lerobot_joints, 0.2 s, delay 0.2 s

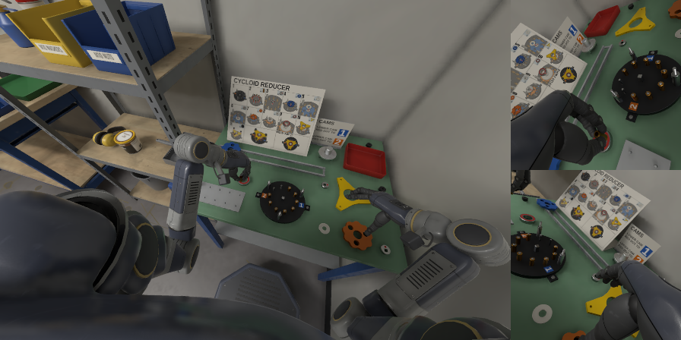R joints 34 9 1 118 48 -106 -39, 390 -237 127, 4 25 -97, 86 48 16, 96, tips 15 -12 123, 21 106 124, 4 106 125, -13 107 122, -28 104 102. L joints 31 16 -25 119 32 -102 -29, 416 166 127, -1 0 -100, -77 64 1, 2, tips 14 -38 124, 24 -54 125, 6 -57 125, -10 -42 56, -22 -41 51. Torso joints 631. Base. Head 16 54. Camera 103 20 643, 56 16 -81, 28 -96 0
{"right_j1.pos": 33.9, "right_j2.pos": 9.1, "right_j3.pos": 1.1, "right_j4.pos": 117.5, "right_j5.pos": 48.0, "right_j6.pos": -105.6, "right_j7.pos": -38.6, "right_grip.pos": 100, "right_thumb_x.pos": 14.9, "right_thumb_y.pos": -12.0, "right_thumb_z.pos": 123.1, "right_index_x.pos": 21.1, "right_index_y.pos": 105.6, "right_index_z.pos": 124.2, "right_middle_x.pos": 4.0, "right_middle_y.pos": 106.3, "right_middle_z.pos": 125.3, "right_ring_x.pos": -12.5, "right_ring_y.pos": 106.7, "right_ring_z.pos": 121.6, "right_little_x.pos": -28.1, "right_little_y.pos": 104.4, "right_little_z.pos": 102.2, "left_j1.pos": 30.7, "left_j2.pos": 15.8, "left_j3.pos": -24.9, "left_j4.pos": 118.6, "left_j5.pos": 32.2, "left_j6.pos": -102.2, "left_j7.pos": -29.2, "left_grip.pos": 2, "left_thumb_x.pos": 14.4, "left_thumb_y.pos": -38.1, "left_thumb_z.pos": 123.6, "left_index_x.pos": 23.7, "left_index_y.pos": -54.2, "left_index_z.pos": 125.0, "left_middle_x.pos": 6.3, "left_middle_y.pos": -56.6, "left_middle_z.pos": 124.8, "left_ring_x.pos": -10.3, "left_ring_y.pos": -41.8, "left_ring_z.pos": 56.4, "left_little_x.pos": -21.7, "left_little_y.pos": -40.7, "left_little_z.pos": 51.4, "t1.pos": 631.4, "forward.pos": 0.0, "left.pos": 0.0, "turn_left.pos": 0.0, "pan.pos": 16.0, "tilt.pos": 53.9}

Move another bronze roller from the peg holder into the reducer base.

{"right_j1.pos": 33.9, "right_j2.pos": 9.1, "right_j3.pos": 1.1, "right_j4.pos": 117.6, "right_j5.pos": 48.0, "right_j6.pos": -105.7, "right_j7.pos": -38.5, "right_grip.pos": 100, "right_thumb_x.pos": 14.9, "right_thumb_y.pos": -12.0, "right_thumb_z.pos": 123.1, "right_index_x.pos": 21.1, "right_index_y.pos": 105.6, "right_index_z.pos": 124.3, "right_middle_x.pos": 3.9, "right_middle_y.pos": 106.3, "right_middle_z.pos": 125.3, "right_ring_x.pos": -12.6, "right_ring_y.pos": 106.7, "right_ring_z.pos": 121.6, "right_little_x.pos": -28.2, "right_little_y.pos": 104.3, "right_little_z.pos": 102.2, "left_j1.pos": 18.1, "left_j2.pos": 21.6, "left_j3.pos": -30.9, "left_j4.pos": 109.3, "left_j5.pos": 30.0, "left_j6.pos": -93.2, "left_j7.pos": -21.5, "left_grip.pos": 0, "left_thumb_x.pos": 15.2, "left_thumb_y.pos": -47.4, "left_thumb_z.pos": 120.7, "left_index_x.pos": 22.6, "left_index_y.pos": -49.7, "left_index_z.pos": 123.2, "left_middle_x.pos": 6.0, "left_middle_y.pos": -51.6, "left_middle_z.pos": 122.7, "left_ring_x.pos": -10.4, "left_ring_y.pos": -42.9, "left_ring_z.pos": 55.8, "left_little_x.pos": -21.4, "left_little_y.pos": -41.0, "left_little_z.pos": 51.0, "t1.pos": 631.3, "forward.pos": 0.1, "left.pos": 0.0, "turn_left.pos": 0.0, "pan.pos": 16.0, "tilt.pos": 53.9}
